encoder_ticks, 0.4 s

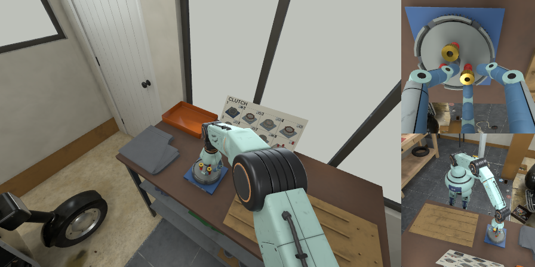R joints -46 61 61 -3 55 167, 446 481 85, 0 1 -100, -48 -88 -1, 32, tips 0 -24 147, 20 12 147, -21 12 146. Torso joints 321. Base. Camera 36 256 776, 59 40 -70, 56 -83 0
1519,2741,2740,2017,2676,3946,32,0,-24,147,20,12,147,-21,12,146,321,0,0,2048

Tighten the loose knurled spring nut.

1518,2738,2739,2013,2683,3454,31,0,-24,147,21,12,147,-21,12,146,321,0,0,2048
